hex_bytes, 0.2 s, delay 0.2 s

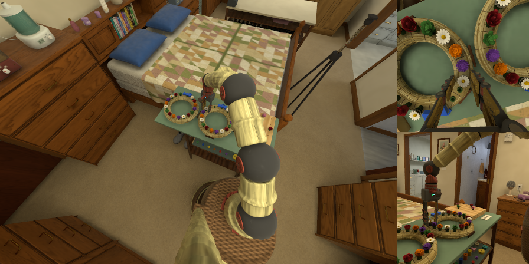R 66 854 634, 0 100 -1, -77 1 64, 42. Base. Camera 1717, 0 90 45, 100 0 0

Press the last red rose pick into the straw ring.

7F67D5712800800800AED800800800
